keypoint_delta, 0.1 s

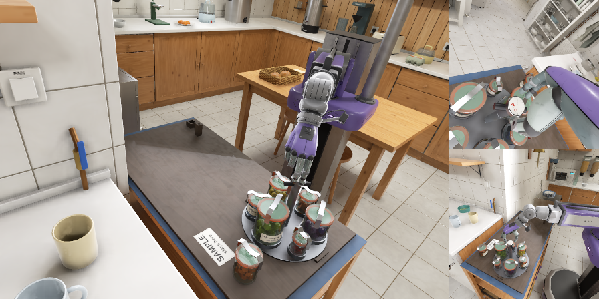R 261 452 620, 0 100 0, -32 0 -95, 45, tips 15 15 122, 24 75 123, 6 75 123, -8 28 66, -17 31 58. Base. Camera 674, 6 54 84, 99 -11 0

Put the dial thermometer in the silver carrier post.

R480469518506500517494500482t500490500i500512499m500512500r500501504l499501507 B500500500
